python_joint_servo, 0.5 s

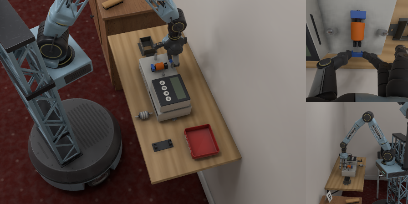R joints 34 26 4 120 -3 34 -96, 536 -281 918, 0 0 -100, 37 93 0, 27, tips 0 -26 175, 30 113 167, 0 24 177, -30 112 166. Torso joints 483. Camera -233 -1074 2230, 35 42 -84, 80 -60 3
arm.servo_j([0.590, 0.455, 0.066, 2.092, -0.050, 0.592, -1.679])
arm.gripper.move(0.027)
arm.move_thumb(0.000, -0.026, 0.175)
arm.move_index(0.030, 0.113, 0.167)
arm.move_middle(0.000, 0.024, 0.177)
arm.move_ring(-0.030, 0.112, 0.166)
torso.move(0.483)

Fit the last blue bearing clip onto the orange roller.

arm.servo_j([0.608, 0.397, 0.075, 2.154, -0.049, 0.589, -1.704])
arm.gripper.move(0.012)
arm.move_thumb(0.000, 0.005, 0.161)
arm.move_index(0.030, 0.100, 0.174)
arm.move_middle(0.000, -0.021, 0.153)
arm.move_ring(-0.030, 0.096, 0.175)
